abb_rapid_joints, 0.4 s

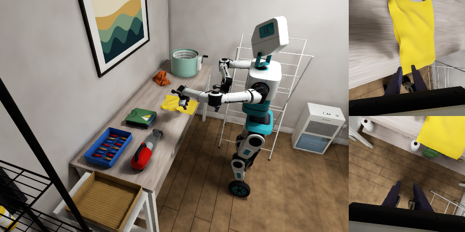R joints 86 -3 -91 106 74 -89 94, 329 106 91, 20 8 -98, 27 -96 -2, 41. L joints 95 37 -108 68 -54 64 21, 575 161 87, 0 -47 -88, 1 -88 47, 29. Torso joints 402. Base. Camera 160 1512 1111, 28 -73 -62, -93 -36 0
T_ROB_R: MoveAbsJ [86.4,-3.2,-91.4,106.0,73.8,-89.4,93.7], vmax, fine, tool0;
T_ROB_R: g_MoveTo 40.9;
T_ROB_L: MoveAbsJ [94.6,36.6,-108.4,68.2,-54.1,64.4,21.4], vmax, fine, tool0;
T_ROB_L: g_MoveTo 29.1;
Set_torso [401.5];
Set_base [0.0,0.0,0.0];

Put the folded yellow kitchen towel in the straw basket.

T_ROB_R: MoveAbsJ [89.4,3.9,-96.0,116.2,64.0,-87.0,86.8], vmax, fine, tool0;
T_ROB_R: g_MoveTo 46.8;
T_ROB_L: MoveAbsJ [94.6,36.6,-108.5,68.3,-54.1,64.4,21.5], vmax, fine, tool0;
